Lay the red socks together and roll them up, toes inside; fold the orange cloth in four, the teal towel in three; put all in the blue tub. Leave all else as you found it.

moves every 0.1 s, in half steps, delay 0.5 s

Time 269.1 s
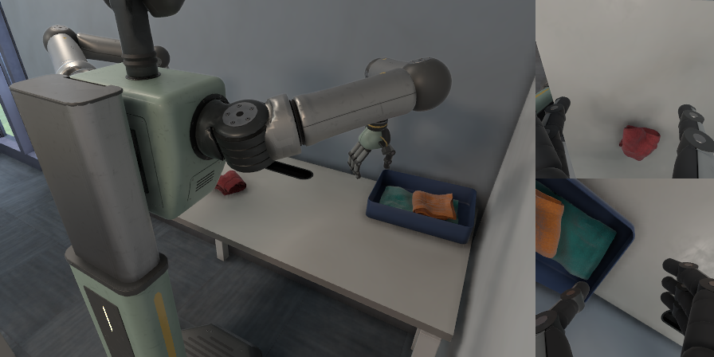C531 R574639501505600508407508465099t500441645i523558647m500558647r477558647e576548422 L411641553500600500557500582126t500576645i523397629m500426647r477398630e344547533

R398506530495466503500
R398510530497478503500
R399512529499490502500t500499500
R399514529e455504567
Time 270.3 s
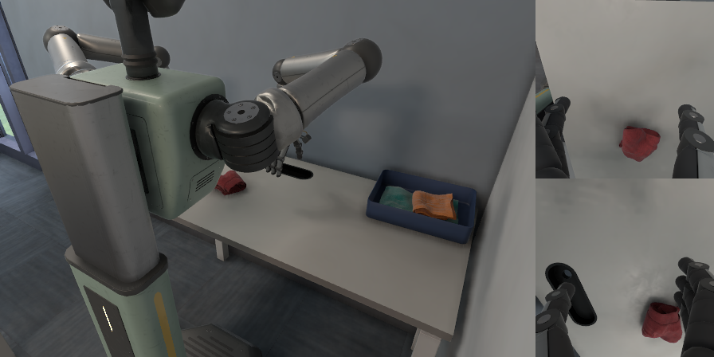C531 R510646520500600500435500424124t500428645i523570647m500570647r477570647e552548464 L410641553500600500557500582126t500576645i523397629m500426647r477398630e344547533

R402516528e418522547
R403518527e413524543
R409518526
R432528520
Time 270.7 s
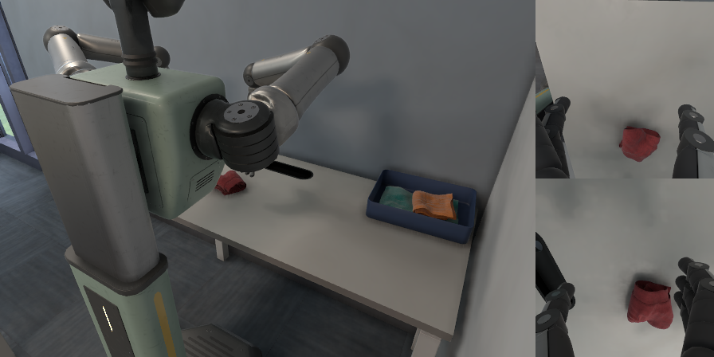C531 R488650526500600500435500424124t500428645i523570647m500570647r477570647e535548477 L410641553500600500557500582126t500576645i523397629m500426647r477398630e344547533

R461540510
R485548503
R498550499e495544506
R501552496
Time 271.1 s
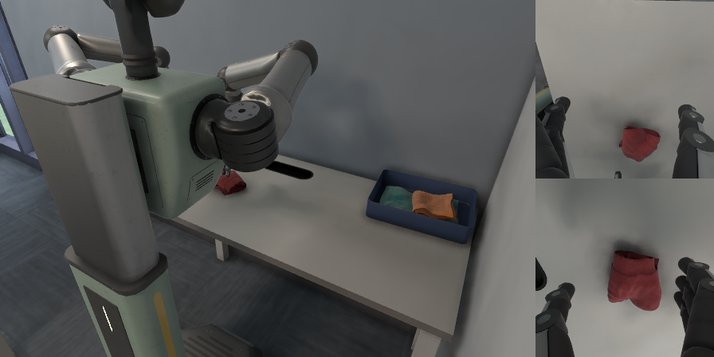C531 R467654532500600500435500424124t500428645i523570647m500570647r477570647e517552485 L410641553500600500557500582126t500576645i523397629m500426647r477398630e344547533

R500550497
R500548497
R501542498
R501524498
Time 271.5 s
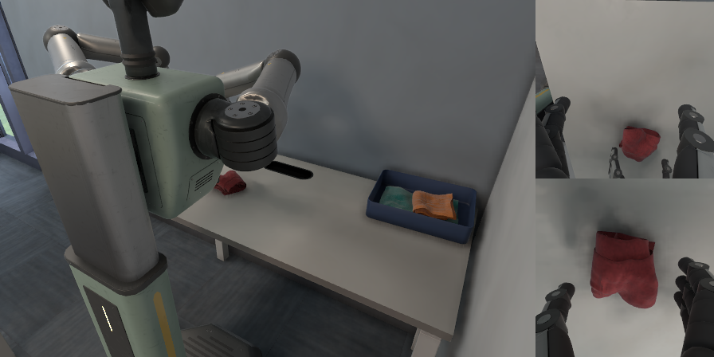C531 R462664534500600500435500424124t500428645i523570647m500570647r477570647e511560488 L410641553500600500557500582126t500576645i523397629m500426647r477398630e344547533

hold
hold
hold
hold
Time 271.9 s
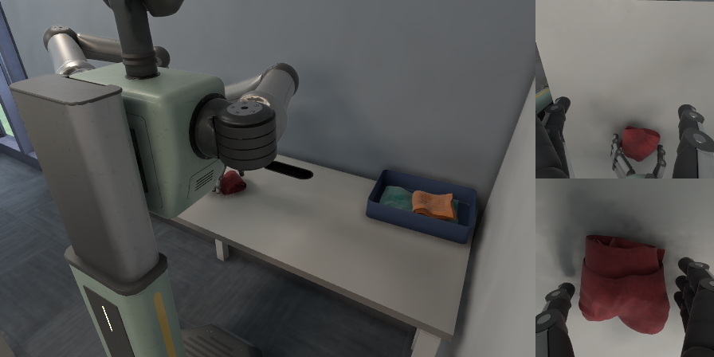C531 R461675534500600500435500424124t500428645i523570647m500570647r477570647e510568489 L410641553500600500557500582126t500576645i523397629m500426647r477398630e344547533

hold
R504498495
hold
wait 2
Rt500503500i500497500m500497500r500497500
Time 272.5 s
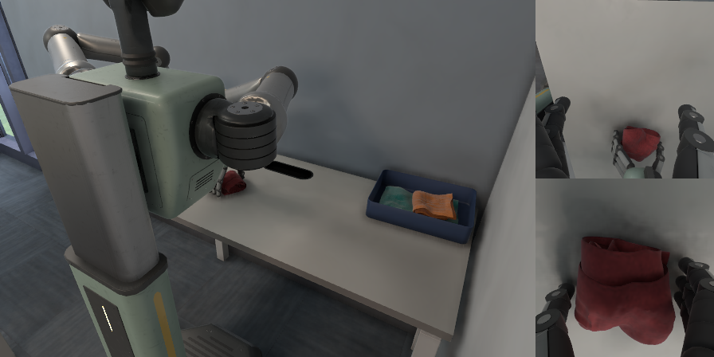C531 R462676534500600500435500424124t500428645i523570647m500570647r477570647e510568489 L410641553500600500557500582126t500576645i523397629m500426647r477398630e344547533

Rt500504500i500496500m500496500r500496500
Rt500504500i500496500r500496500
Rt500503499i500496499m500496499r500496499
Rt500503500i500496500m500496500r500496500
Ri500496500m500496500r500496500
Rt500503500i500495500m500495500r500495500
Rt500503500
Rt500503500i500496500m500496500r500496500
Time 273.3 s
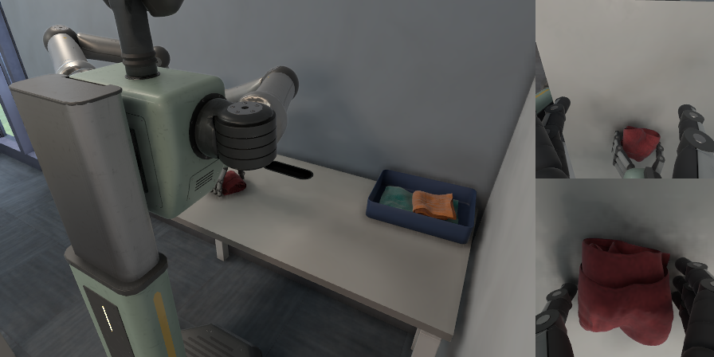C531 R462676534500600500435500424112t500434645i523563647m500563647r477563647e510568488 L410641553500600500557500582126t500576645i523397629m500426647r477398630e344547533

Rt500503500i500495500m500495500r500495500
Rt500503500i500495500r500495500
Rt500504499i500495500m500495500r500495500
Rt500504499i500495500m500495500r500495500
Rt500504500i500495500m500495500r500495500
Rt500504500i500495500m500495500r500495500
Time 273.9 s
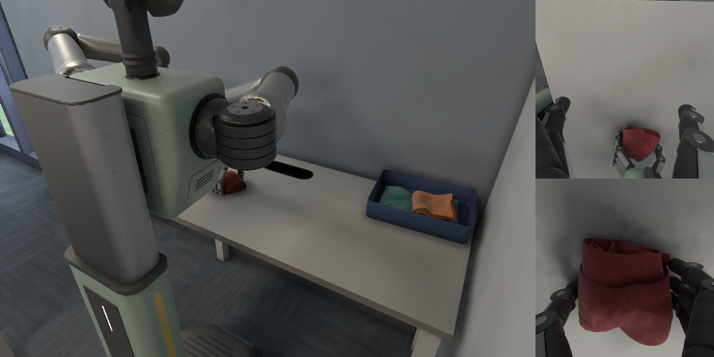C531 R462676534500600500435500424100t500438646i523556647m500556647r477556647e510568488 L410641553500600500557500582126t500576645i523397629m500426647r477398630e344547533

Rt500505500i500495500m500495500r500495500
Rt500505500i500495500m500495500r500495500
Rt500505500i500495500m500495500r500495500
Rt500505500i500495500m500495500r500495500
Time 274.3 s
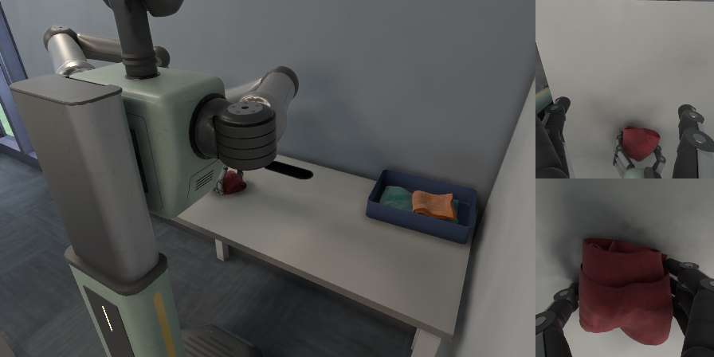C531 R462676534500600500435500424092t500442645i523552647m500551647r477551647e510568488 L410641553500600500557500582126t500576645i523397629m500426647r477398630e344547533

Rt500505500i500495500m500495500r500495500
Rt500505500i500495500m500495500r500495500
Rt500505500i500495500m500495500r500495500
Rt500505500i500495500m500495500r500495500
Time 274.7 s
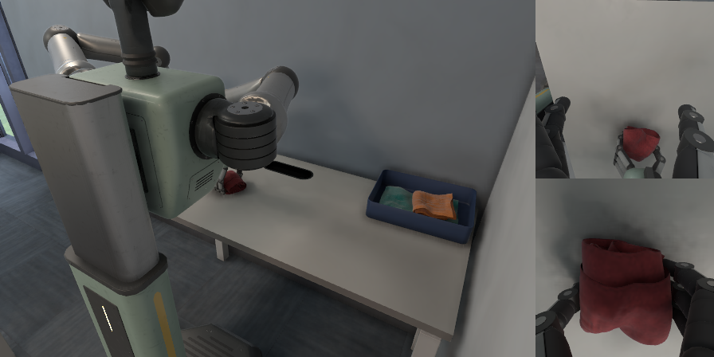C531 R462676534500600500435500424080t500447645i523545647m500545647r477545647e510568488 L410641553500600500557500582126t500576645i523397629m500426647r477398630e344547533

Rt500505500i500495500m500495500r500495500
Rt500505500i500495500m500495500r500495500
Rt500505500i500495500m500495500r500495500
Rt500505500i500495500m500495500r500495500
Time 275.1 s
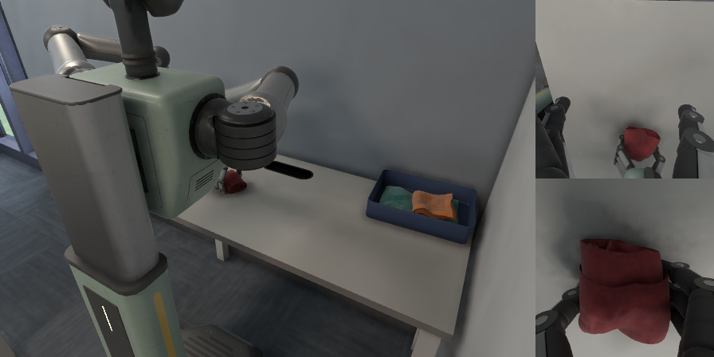C531 R462676534500600500435500424072t500451645i523541647m500541647r477540647e510568488 L410641553500600500557500582126t500576645i523397629m500426647r477398630e344547533

Rt500505500i500495500m500495500r500495500
Rt500505500i500495500m500495500r500495500
Rt500505500i500495500m500495500r500495500
Rt500505500i500495500m500495500r500495500
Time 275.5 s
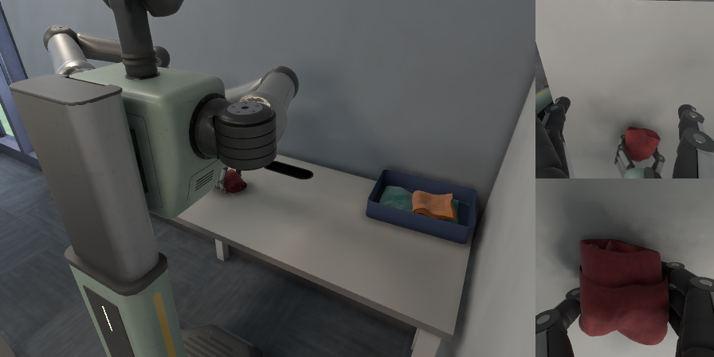C531 R462676534500600500435500424062t500456645i523536647m500535647r477535647e510568488 L410641553500600500557500582126t500576645i523397629m500426647r477398630e344547533

Rt500505500i500495500m500495500r500495500
Rt500505500i500495500m500495500r500495500
Rt500505500i500495500m500495500r500495500
Rt500505500i500495500m500494500r500495500
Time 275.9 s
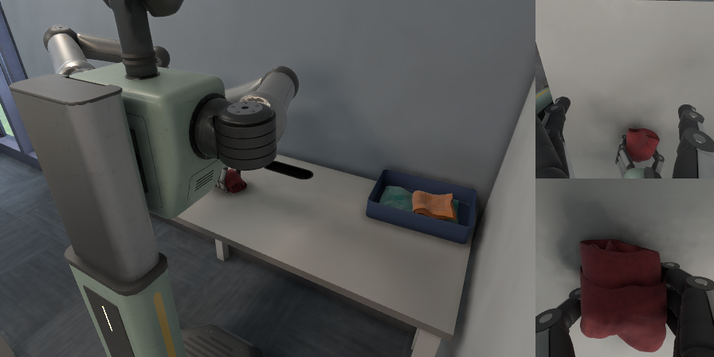C531 R462676534500600500435500424051t500460645i523530647m500530647r477529647e510568489 L410641553500600500557500582126t500576645i523397629m500426647r477398630e344547533

Rt500505500i500495500m500494500r500495500
Rt500505500i500495500m500494500r500495500
Rt500506500i500494500m500494500r500494500
Rt500506500i500494500m500494500r500494500
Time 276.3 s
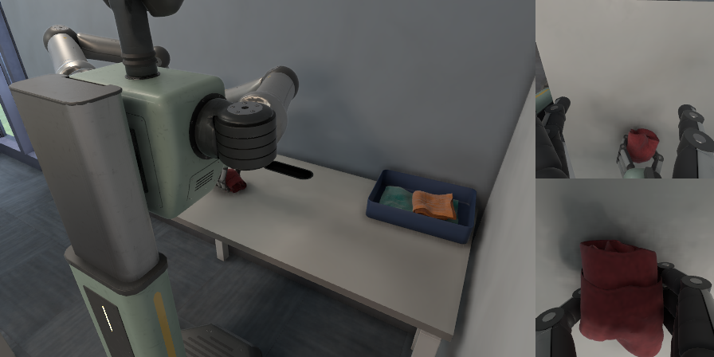C531 R462676534500600500435500424042t500465645i523525647m500524647r477524647e510568489 L410641553500600500557500582126t500576645i523397629m500426647r477398630e344547533

Rt500506500i500494500m500494500r500494500
Rt500506500i500494500m500493500r500494500
Rt500506499i500494499m500493499r500494499
Rt500506499i500494499m500493499r500494499
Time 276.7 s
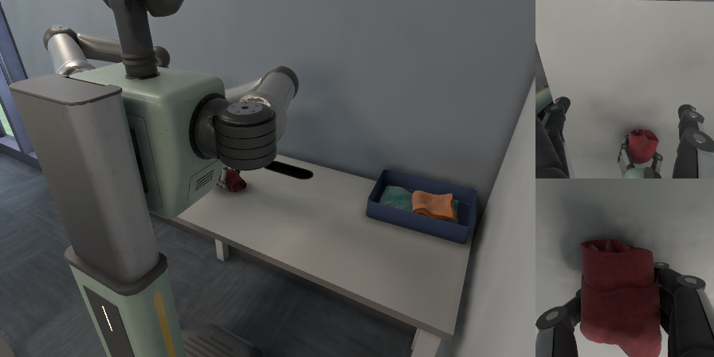C531 R462676534500600500435500424033t500468645i523520647m500519647r477519647e510568488 L410641553500600500557500582126t500576645i523397629m500426647r477398630e344547533

Rt500506499i500494499m500493499r500494499
Rt500506500i500494500m500493500r500495500
Rt500501500i500495500m500493499r500495500
Ri500494500m500492499r500495500
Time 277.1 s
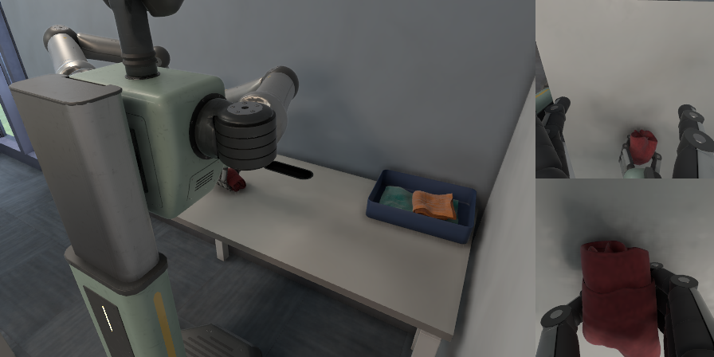C531 R462675534500600500435500424023t500473645i523514647m500513648r477513647e510568488 L410641553500600500557500582126t500576645i523397629m500426647r477398630e344547533

Ri500493499m500491498r500494499
Ri500493499r500493499
Ri500493499r500494499
Rt500506499i500497499m500495498r500498499
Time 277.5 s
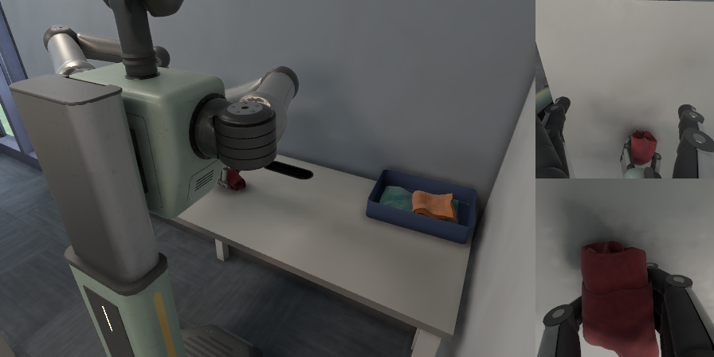C531 R462675534500600500435500424017t500475646i523510647m500510648r477509647e510568488 L410641553500600500557500582126t500576645i523397629m500426647r477398630e344547533

Rt500510497i500496498m500494497r500497498
Rt500514496i500495497m500492496r500496497
hold
hold
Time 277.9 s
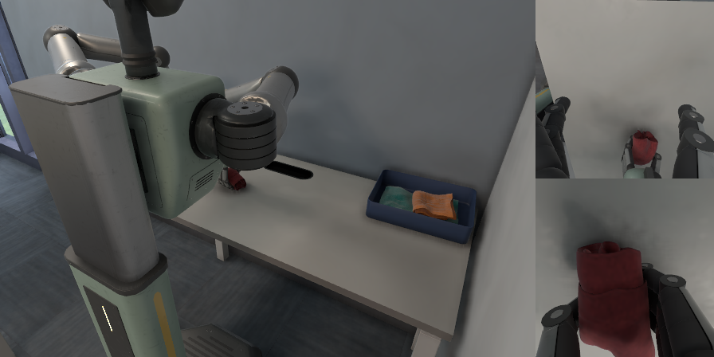C531 R462675534500600500435500424016t500472646i523505648m500506648r477504647e510568488 L410641553500600500557500582126t500576645i523397629m500426647r477398630e344547533

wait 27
R503490497
R504474498
R508452499
R513434497
R514422496
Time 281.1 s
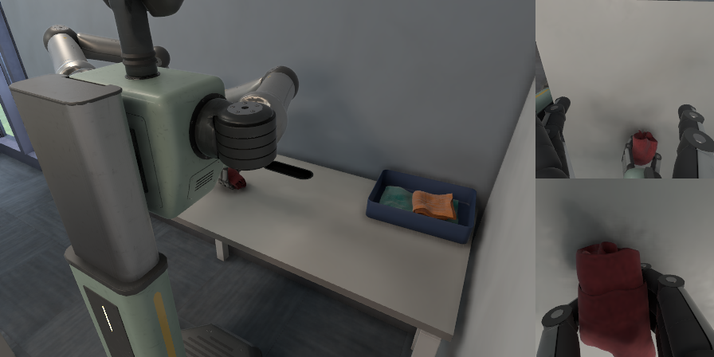C531 R462675534500600500435500424014t500474645i523504647m500505648r477503646e510568488 L410641553500600500557500582126t500576645i523397629m500426647r477398630e344547533

R514420496
R513430497
R510446498e502464494
R505468497
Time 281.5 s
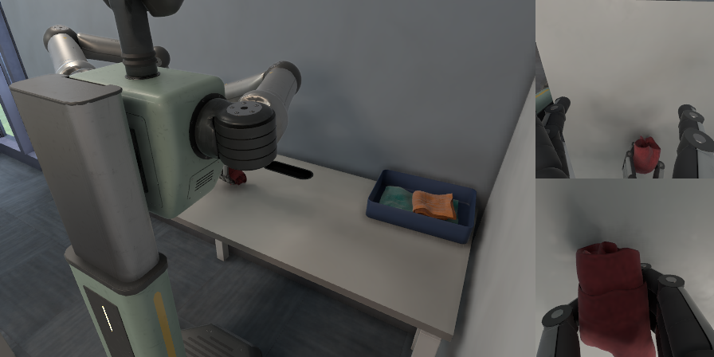C531 R464666534500600500435500424014t500474645i523504647m500505648r477503646e513563488 L410641553500600500557500582126t500576645i523397629m500426647r477398630e344547533

R504486498
hold
hold
hold
